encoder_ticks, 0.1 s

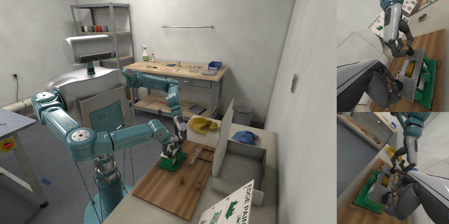R joints 83 12 -87 78 91 -52 -22, 484 74 115, 0 0 -100, 11 99 0, 7, tips 18 31 106, 18 63 108, 6 43 72. L joints 62 58 -66 121 51 -64 37, 465 195 116, -1 0 -100, -89 45 1, 6, tips 18 -32 106, 18 -62 107, 6 -44 70. Torso joints 345. Base. Camera 907 -539 721, -52 73 -45, 82 57 -2
2991,2184,1053,2937,3082,1455,1798,7,18,31,106,18,63,108,6,43,72,2750,2703,1294,3426,2632,1325,2466,6,18,-32,106,18,-62,107,6,-44,70,345,0,0,2048

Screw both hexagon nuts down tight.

2971,2102,1115,2755,3234,1296,1408,7,17,31,106,18,63,108,6,43,75,2724,2645,1306,3472,2466,1132,2770,5,18,-33,106,18,-62,107,6,-43,75,345,0,0,2048
